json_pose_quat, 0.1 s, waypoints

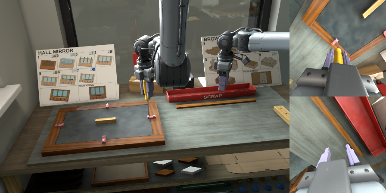R 305 -158 133, 0 0 -100, 64 -77 0, 51. L 377 190 155, 0 0 -100, 96 28 0, 27. Base. Camera -547 589 671, 82 -34 -47, -41 -91 -6
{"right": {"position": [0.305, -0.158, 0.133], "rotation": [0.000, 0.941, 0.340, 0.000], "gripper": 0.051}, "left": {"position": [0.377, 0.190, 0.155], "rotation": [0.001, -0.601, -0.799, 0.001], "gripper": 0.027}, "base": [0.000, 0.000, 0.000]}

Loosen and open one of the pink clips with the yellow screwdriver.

{"right": {"position": [0.306, -0.158, 0.133], "rotation": [-0.001, 0.942, 0.335, -0.001]}, "left": {"position": [0.371, 0.196, 0.155], "rotation": [0.000, -0.626, -0.780, 0.003], "gripper": 0.000}}
